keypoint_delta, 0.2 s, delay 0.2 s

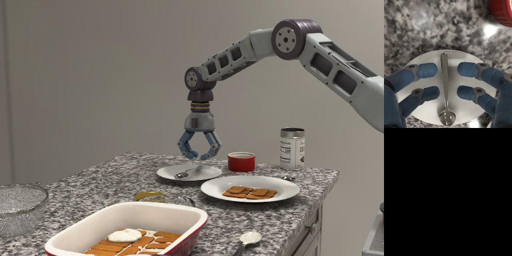R 22 441 1927, -2 100 -4, 92 0 -40, 24, tips 18 -20 131, 18 20 131, -18 20 131, -18 -20 131. Camera 1403, 0 17 98, 100 0 0

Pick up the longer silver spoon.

R497505500496501502505501499t500500500i500500499m500500499r500500499
